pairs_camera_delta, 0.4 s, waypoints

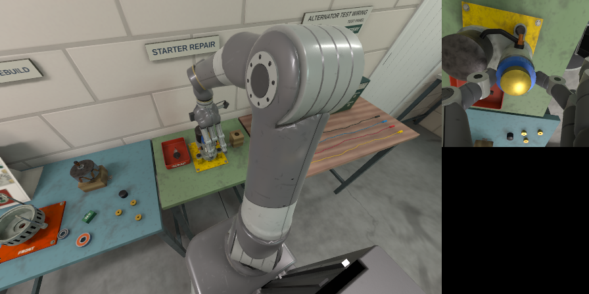R -58 -45 754, 0 64 76, 47 68 -57, 51, tips 0 -38 175, 30 103 174, 0 36 178, -30 95 176. Camera 721, 0 -64 -76

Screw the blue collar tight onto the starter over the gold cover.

position x=+0 y=+0 z=+0 rotation rx=+0.0 ry=-1.5 rz=-1.8 grip=+4 thumb thumb_x=+0 thumb_y=-2 thumb_z=+0 index index_x=+0 index_y=+1 index_z=+0 middle middle_x=+0 middle_y=+2 middle_z=+0 ring ring_x=+0 ring_y=+0 ring_z=+0
